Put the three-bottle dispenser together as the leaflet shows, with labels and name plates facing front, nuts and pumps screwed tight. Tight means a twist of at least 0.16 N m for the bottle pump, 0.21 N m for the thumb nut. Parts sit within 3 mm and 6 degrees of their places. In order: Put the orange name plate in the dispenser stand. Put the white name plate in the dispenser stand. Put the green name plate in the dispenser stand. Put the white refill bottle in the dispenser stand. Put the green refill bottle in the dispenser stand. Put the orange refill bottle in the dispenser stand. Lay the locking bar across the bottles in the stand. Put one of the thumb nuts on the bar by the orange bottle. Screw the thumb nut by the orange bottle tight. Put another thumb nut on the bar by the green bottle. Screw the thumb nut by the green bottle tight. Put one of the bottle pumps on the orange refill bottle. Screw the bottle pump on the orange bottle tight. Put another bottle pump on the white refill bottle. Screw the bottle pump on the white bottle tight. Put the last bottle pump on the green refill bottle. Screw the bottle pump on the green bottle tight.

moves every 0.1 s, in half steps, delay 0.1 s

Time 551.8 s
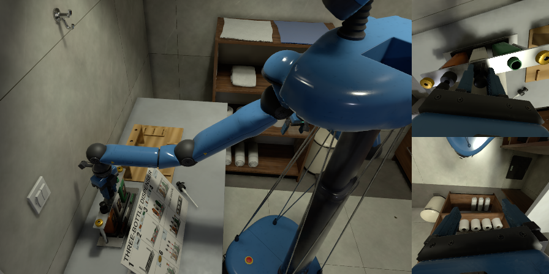C542 R617758548486597520403491477094e670711471 L408750439500600500557500582031e488691441

L500500500500602500500
L500500500500602500500
L500500500500602500500
L500500500501602502500
L500500500501602502500
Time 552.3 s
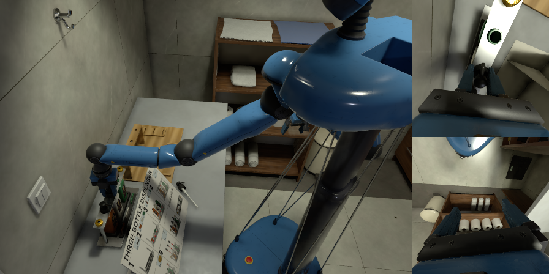C542 R617758548486597520403491477094e670711471 L408751439500600500600500498031e487691441

L500500500500602500500
L500500500500604500500
L500500500500604500500
L500500500500602500500
L500500500500598500500
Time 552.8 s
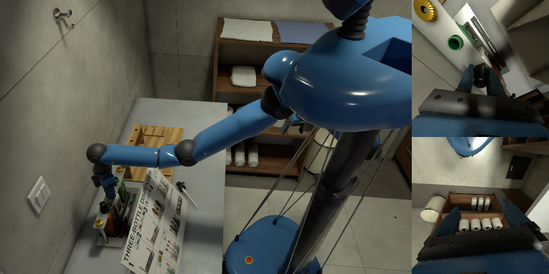C542 R617758548486597520403491477094e670711471 L408751439500600499554499416031e488691441

L500498500500580500500
L500498500502562499500
L500498500502552499500
L501500502500550500500
L501498502501550502500
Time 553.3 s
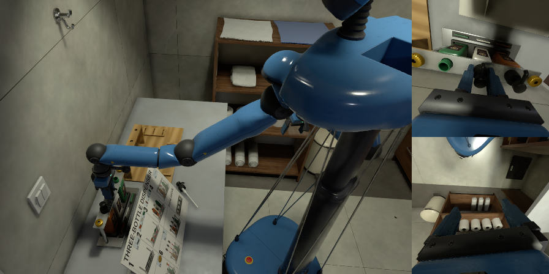C542 R617758548486597520403491477094e670711471 L408751438500600500490500401031e488691441

L501498502500552500500
L500498500502552499500
L500498500502546499500
L500498500502528499500
L501498502500510500500
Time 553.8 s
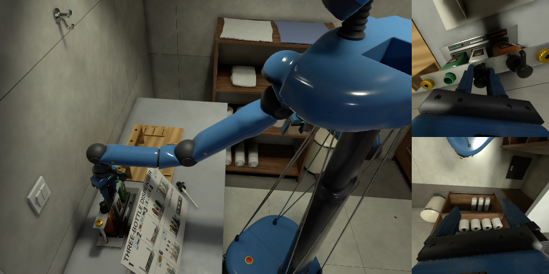C542 R617758548486597520403491477094e670711471 L408751438500600500449500414031e488691441

hold
hold
hold
L500498500502500499512
hold
hold
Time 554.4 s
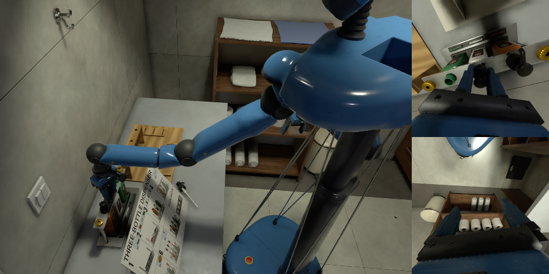C542 R617758548486597520403491477094e670711471 L408751438500600500446500416031e488691441

L501498502
hold
hold
L500500500500488500500
L500500500500466500500
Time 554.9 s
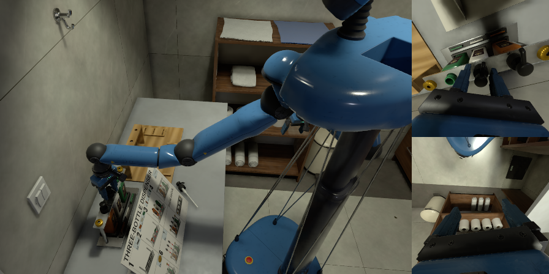C542 R617758548486597520403491477094e670711471 L408751439500600500447500415043e488691441

L502500499500450500500
L502500499500446500500
L500500500500458500500
L500500500500480500500
hold
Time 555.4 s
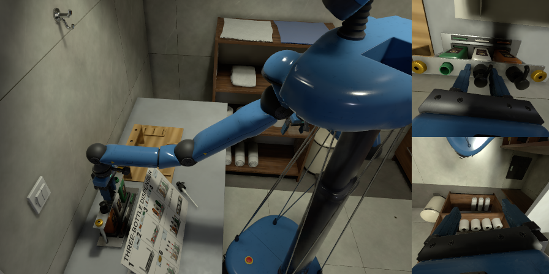C542 R617758548486597520403491477094e670711471 L408751439500600500483500402043e488691441

hold
L500498500500500500460
L500498500500500500460
L500498500500500500460
hold
L500500500500500500465
hold
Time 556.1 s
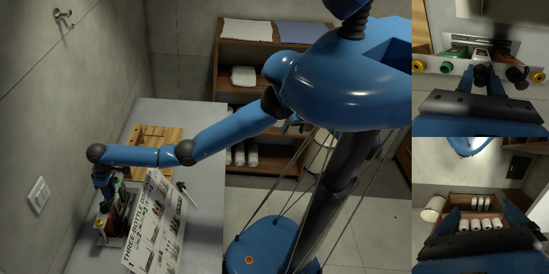C542 R617758548486597520403491477094e670711471 L408751439500600500485500401031e488691441

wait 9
L500502500
hold
hold
L500502500500520500500
L500502500500540500500
L500502500500546500500
L500502500500546500500
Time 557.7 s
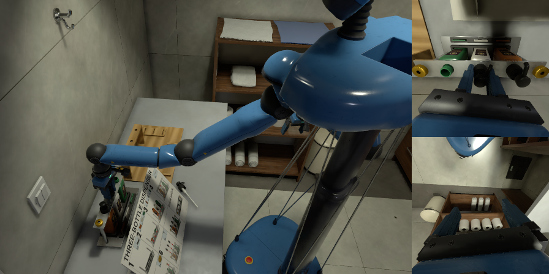C542 R617758548486597520403491477094e670711471 L408751439500600500471500404031e487691441

L500502500500548500500
L500502500500548500500
L500502500500546500500
L500502500500544500500
L500500500500530500500
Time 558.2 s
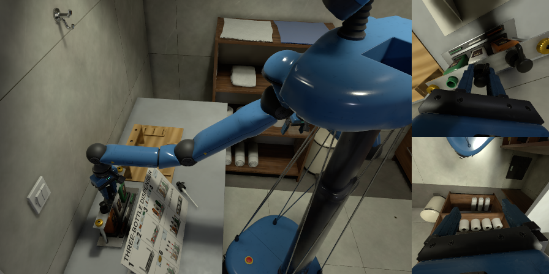C542 R617758548486597520403491477094e670711471 L408751439500600500434500425031e488691441

hold
hold
hold
hold
L501500502500494500500
L501500502500488500513
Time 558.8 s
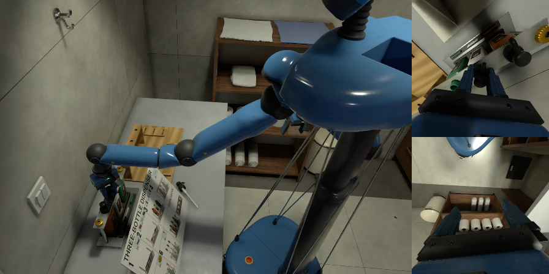C542 R617758548486597520403491477094e670711471 L408751439500600500425500433031e488691441

hold
hold
hold
L499500498
hold
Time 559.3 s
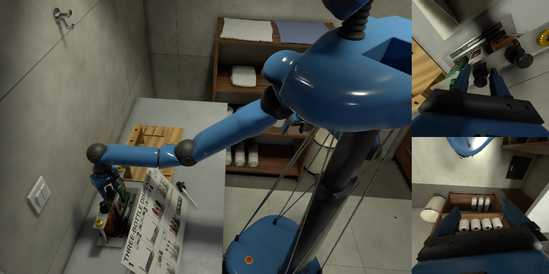C542 R617758548486597520403491477094e670711471 L408751439500600500429500430044e488691441

hold
hold
L500500500500500500460
L500500500500492500460
L500498500500458500460
L500498500500422500460
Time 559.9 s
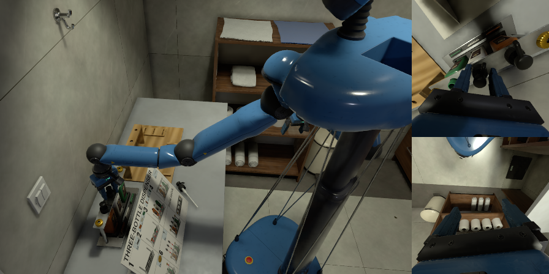C542 R617758548486597520403491477094e670711471 L408751439500600500434500425033e488691441

L500498500500406500500
L500498500500402500500
L501498502500400500500
L501498502500400500500
L500498500500402500500
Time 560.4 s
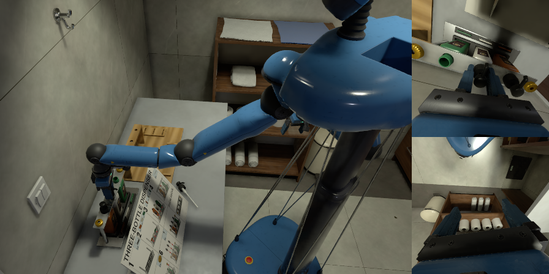C542 R617758548486597520403491477094e670711471 L408751439500600500518500402031e487691441

L500498500500402500500
L500498500500402500500
L500498500500402500500
L502498499501402502500
L503498501501400502500
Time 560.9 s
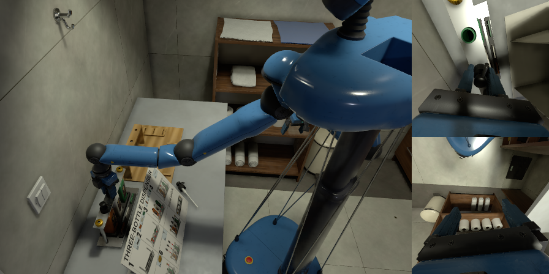C542 R617758548486597520403491477094e670711471 L408751439500600500590500456031e487691441

L501498502500400500500
L500498500500402500500
L500498500500402500500
L500498500500402500500
L500498500500402500500
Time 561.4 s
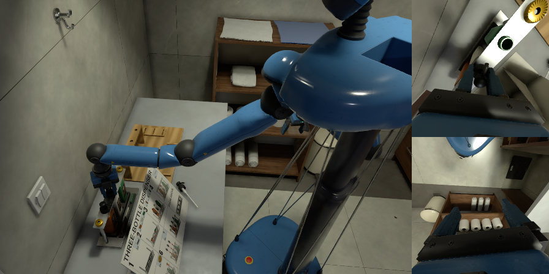C542 R617758548486597520403491477094e670711471 L408751439500600500588500548031e488691441

L500498500500402500500
L501498502500402500500
L501498502500408500540
L500498500500444500540
L500498500500482500540
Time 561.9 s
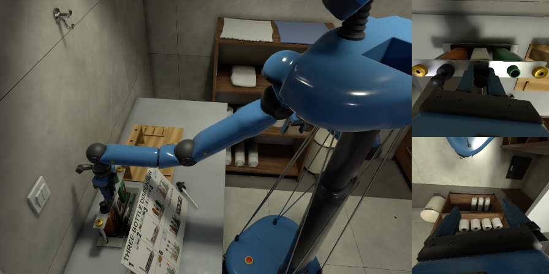C542 R617758548486597520403491477094e670711471 L408750439500600500519500598031e488691441

L500498500500498500540
L502500499500500500540
hold
L500500500
hold
